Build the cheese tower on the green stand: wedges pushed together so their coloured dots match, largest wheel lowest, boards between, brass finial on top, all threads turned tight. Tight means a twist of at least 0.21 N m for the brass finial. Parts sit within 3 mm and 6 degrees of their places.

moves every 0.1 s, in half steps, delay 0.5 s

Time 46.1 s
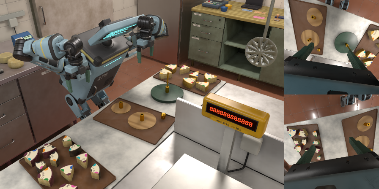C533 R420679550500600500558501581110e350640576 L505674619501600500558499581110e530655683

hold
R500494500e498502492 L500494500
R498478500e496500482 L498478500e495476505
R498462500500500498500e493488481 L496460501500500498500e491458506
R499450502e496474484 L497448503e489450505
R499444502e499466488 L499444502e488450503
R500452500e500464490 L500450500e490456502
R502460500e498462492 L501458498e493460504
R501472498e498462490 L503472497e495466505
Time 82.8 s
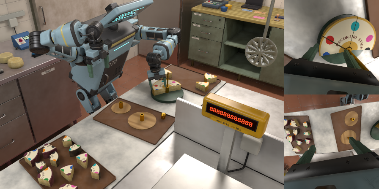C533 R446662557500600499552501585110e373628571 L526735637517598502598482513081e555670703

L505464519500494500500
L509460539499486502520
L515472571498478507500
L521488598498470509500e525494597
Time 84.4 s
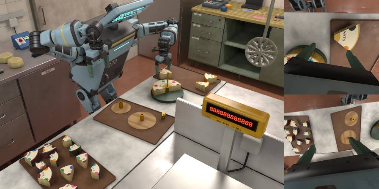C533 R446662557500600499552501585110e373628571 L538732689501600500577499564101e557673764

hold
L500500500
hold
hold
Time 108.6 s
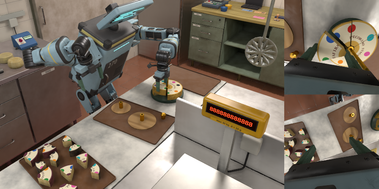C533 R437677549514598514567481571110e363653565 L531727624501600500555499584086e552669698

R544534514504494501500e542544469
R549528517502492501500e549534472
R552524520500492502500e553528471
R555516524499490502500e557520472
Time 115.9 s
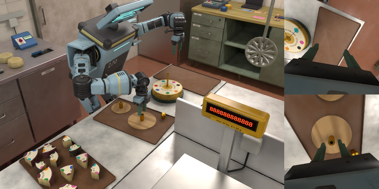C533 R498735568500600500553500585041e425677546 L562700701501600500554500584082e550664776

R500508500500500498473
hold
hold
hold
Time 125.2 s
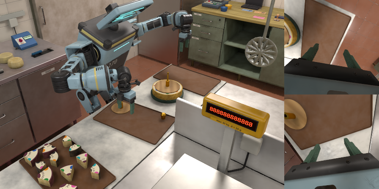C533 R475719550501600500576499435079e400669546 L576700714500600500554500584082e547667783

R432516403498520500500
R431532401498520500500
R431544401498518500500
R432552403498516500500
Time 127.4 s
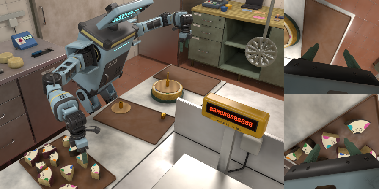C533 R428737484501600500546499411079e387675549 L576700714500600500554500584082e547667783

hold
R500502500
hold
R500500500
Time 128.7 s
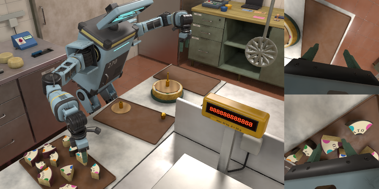C533 R429732486501600500546499411064e386674549 L576699714500600500554500584082e547667783

R580472596502430500500e515488494
R581488598502428500500e521488493
R581498598502428500500e528486489
R583504599502428501500
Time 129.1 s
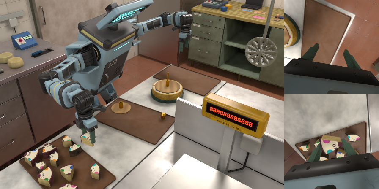C533 R440713500500600499575499433064e384672550 L576700714500600500554500584082e547667783

R583500597502428500500
R581500598502428500500
R578500596500430500500e559482490
R581500598500428500500e572480493
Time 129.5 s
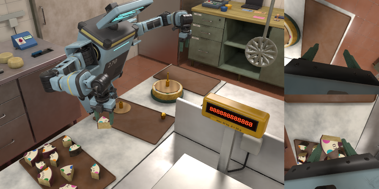C533 R458709520500600500598500480064e388669549 L576700714500600500554500584082e547667783

R580500596502430500500e577480496
R580500594502430500500
R578500596500430500500
R580500596500430500500
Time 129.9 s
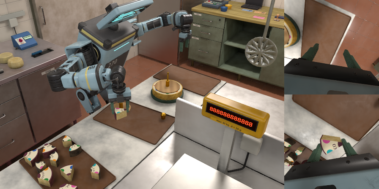C533 R475709541500600500594500534064e400666546 L576700714501600500554500584082e547667783

R580500596500430500500
R580500594500430500500e603486527
R578500596500430500500e601486534
R580498596500430500500e602494541
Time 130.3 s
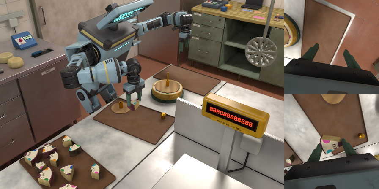C533 R493709562500600500564500577064e418663546 L576700714501600500554500584082e547667783

R578500596502430500500e600498548
R580500596502430500500e598498557
R580500596500430498500e596500566
R578500594500430498500e591502573
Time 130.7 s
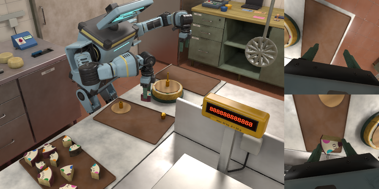C533 R510709582500600500516500599064e441660552 L576699714501600500554500584082e547667783

R578498596500428500500e585504580
R578500594500430500500e581504590
R578502593500432498500e574504595
R571510582500438498500e561510590
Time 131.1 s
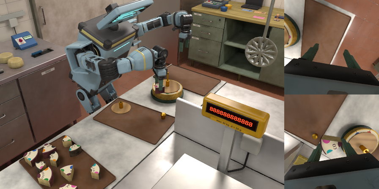C533 R528709603500600500464500593064e462660564 L576700714501600500554500584082e547667783

R560518570500448498500e548516581
R540520546500464498500e532514558
R522520524500480498500e516510531
R510514508
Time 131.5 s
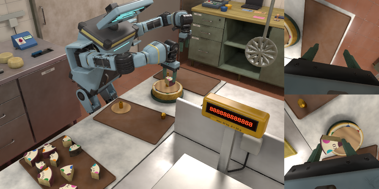C533 R545709624499600500422499562064e480661583 L576699714501600500554500584082e547667783

R502508500500498500500
R500502498
hold
hold
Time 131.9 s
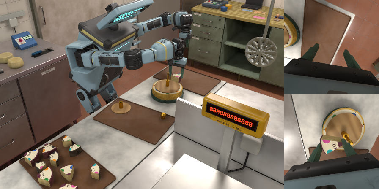C533 R554714635500600500407500537064e488664596 L576699714501600500554500584082e547667783

hold
hold
hold
hold
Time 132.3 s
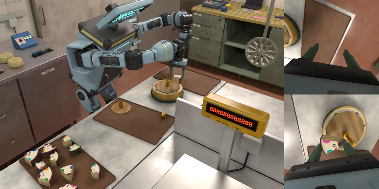C533 R555715635500600500407500536064e488664597 L576700714500600500554500584082e547667783

R502510500
R502524500
R500538500
R500542500
R500538500
R500530500
R500518500500500498500
R500508500500500498510
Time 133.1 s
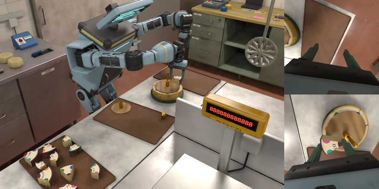C533 R555719635500600500407500536064e489667597 L576700714500600500554500584082e547667783

R500502500500500500509
hold
hold
R500498500500500502500
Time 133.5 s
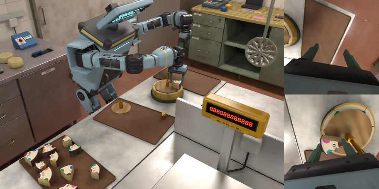C533 R555726635500600500407500536064e489671596 L576700714500600500554500584082e547667783

R500492500505500511500
R498484500509500520500
R498484500510500526500
R499486502508500525500
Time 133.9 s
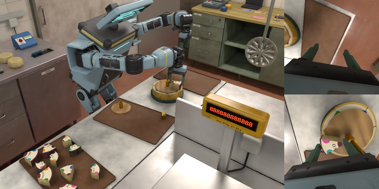C533 R555726635500600500407500537073e489671596 L576700714500600500554500584082e547667783

R493492504506500515500
R487496505501500506489
R488500503500500500500
R494502501
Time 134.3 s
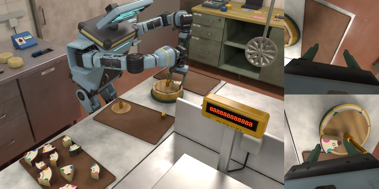C533 R555724635487599505408486536073e491672602 L576700714500600500554500584082e547667783

R496502501
R497500503
R500498500
R504498499
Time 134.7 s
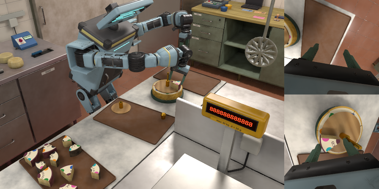C533 R553723636480598508409479535065e492672605 L576700714500600500554500584082e547667783

R504498499
hold
hold
hold
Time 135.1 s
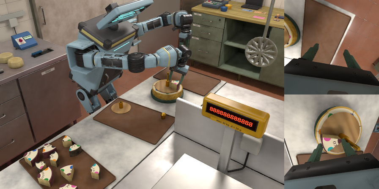C533 R552723636481598508409479536062e491672603 L576700714500600500554500584082e547667783

R498490490
R491476478500502500515e492480475
R475464448e478470443
R462460419500504498500
R453470396499504494500
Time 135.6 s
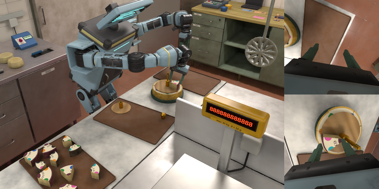C533 R553723636481598508409479536062e492672604 L576700714500600500554500584082e547667783

R447488389496504491500
R443498388495506489500
R443500392495506487500e418494404
R442500393493504487500e412494414
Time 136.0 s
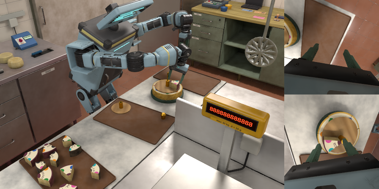C533 R549717628481598508409480537077e487667593 L576700714500600500554500584082e547667783

R438500394493504487500e408496423
R436502396496504491500e404502432
R434498396496506493500e407502444
R431500399497506497500e411506453
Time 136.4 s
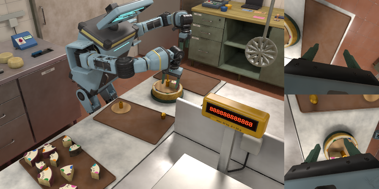C533 R537714604490599506409488541077e470666570 L576700714500600500554500584082e547667783

R429500402498504499500e413508461
R427502402500504500500e410504468
R426498405500504500500
R422498406500506500500
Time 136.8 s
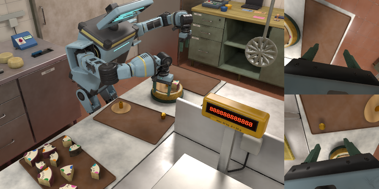C533 R524714581499600501410498544077e450666555 L576699714500600500554500584082e547667783

R419502408500506502500
R419500408
R419500410498504500500
R416502413498506500500
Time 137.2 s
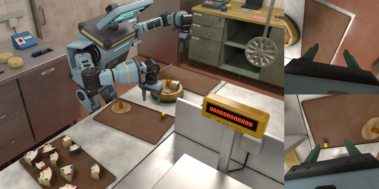C533 R508714560501600500412500547077e430667547 L576699714500600500554500584082e547667783

R412506414500506500500e427502503
R412516416500506500500
R410530415500506500500
R406546417
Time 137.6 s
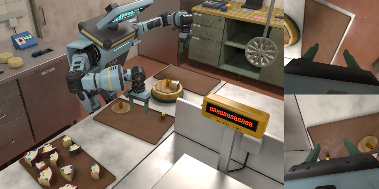C533 R490714540500600501413500550077e412670545 L576700714500600500554500584082e547667783

R407554421500504500500
R405556422498506500500
R406554426498506500500
R418548439
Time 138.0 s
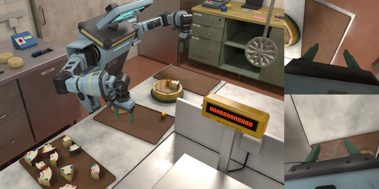C533 R471717522501600500416500554077e397672546 L576699714500600500554500584082e547667783

R435538452500502500500
R460524470500502500500
R480512486
R495504495
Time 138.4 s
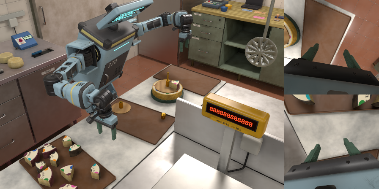C533 R450728505501600500418501557077e387675549 L576700714500600500554500584082e547667783

hold
hold
B500500499
B501501491
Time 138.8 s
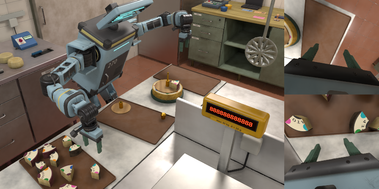C533 R438736496501600501419500559077e384676550 L576699714500600500554500584082e547667783

B504502475
B507504458
B510505445
B511506437
B511506434
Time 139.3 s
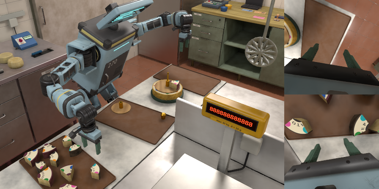C533 R437736496501600500419500559077e383676550 L576700714500600500554500584082e548667782

B511506436
B510505444
B507504456
B504502473
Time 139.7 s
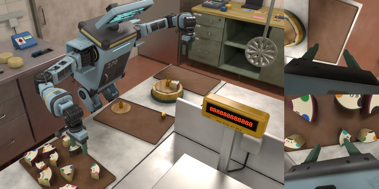C533 R415736497501600500428500569077e366676559 L581700694500600500565500576082e565667763

hold
hold
hold
hold
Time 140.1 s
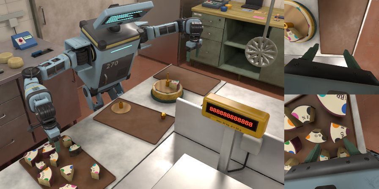C533 R386736503501600500442501581077e350676572 L585700667500600500578500563082e580667739

hold
hold
R501512498
R503524495
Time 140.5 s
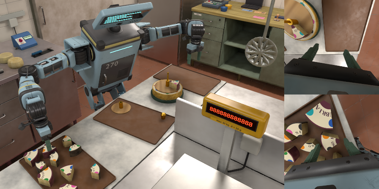C533 R380736504501600500444501583077e348676574 L585699662500600500579500561082e581667737

R503530497
R501526498
R500518500
R500508500500500500483
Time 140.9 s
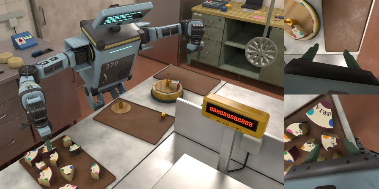C533 R381737504501600500444501583077e349677573 L585699662500600500579500561082e581667737

R500502500
hold
hold
hold
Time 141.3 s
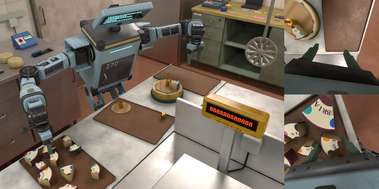C533 R381742503501600500444500583077e350678573 L585700662500600500579500561082e581667737

R500496500
R500488500
R502468501
R508452506500502500500
R524440523500508500500
R547436540500516500500
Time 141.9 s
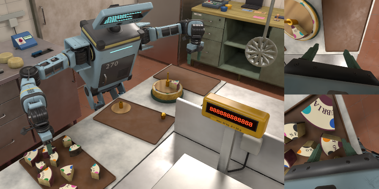C533 R381742503501600500444500583064e350678573 L585700662500600500579500561082e581667737

R570436561500522500500
R586436576500528500500
R594442583502530500500
R596452584502530500500
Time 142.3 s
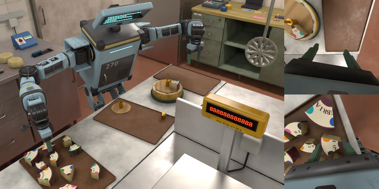C533 R382735505501600500445500584064e348676574 L585700662500600500579500561082e581667737

R596468584502530500500
R596482584502530500500e527490477
R599492585502530500500e535490473
R596498584500532500500e544492469
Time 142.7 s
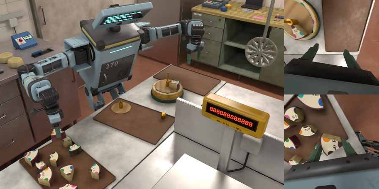C533 R395723516500600499458501591064e347675575 L585700662500600500579500561082e581667736

R596502584502530500500e555496464
R596500584501530498500e563496462
R597500586501530498500e573492462
R594500583500530500500e586486463
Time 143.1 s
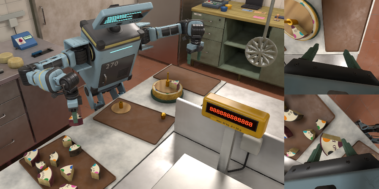C533 R416715534500600500480500598064e351673572 L585700662500600500579500561082e581667736

R596500582500532500500
R596502582502532500500
R594500584501530498500
R594498584500530498500
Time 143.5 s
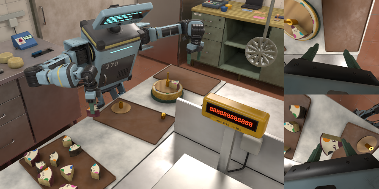C533 R439715555500600500506500600064e366672562 L585700662500600500579500561082e581667736

R594498584500532500500e622484494
R594500583502532500500e620480504
R595500580501530498500
R593500581500530498500
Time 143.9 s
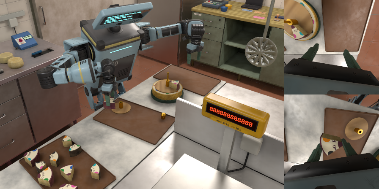C533 R460715572500600500528500596064e389669556 L585700662500600500579500561082e581667736

R594498583500530500500
R594498584500530500500
R596500584500530498500e611486554
R596500582500530498500e606484563
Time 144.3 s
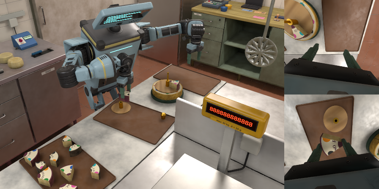C533 R480715590500600500549500587064e416666556 L585700662500600500579500561082e581667736

R593498581500528498500
R591498579500526498500
R575500566500518498500
R560500552501510498500
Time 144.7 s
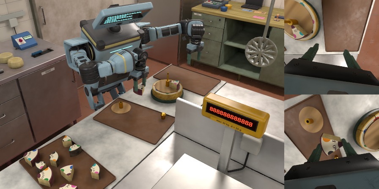C533 R501715608499600500568500574064e442664566 L585700662500600500579500561082e581667736

R538498532502506500500
R518498514500502500500
R507498504
hold
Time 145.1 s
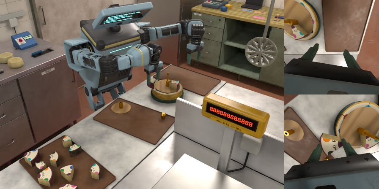C533 R521715625499600500581501559064e462663581 L585700662500600500579500561082e581667737

hold
hold
hold
hold
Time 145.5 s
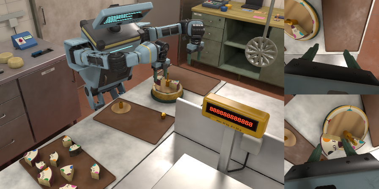C533 R528715632500600500583500556064e467664587 L585700662500600500579500561082e581667737

hold
R500512500
R498524500
R498536500e499514496
R500542500e502514500
R500540502
R500530500
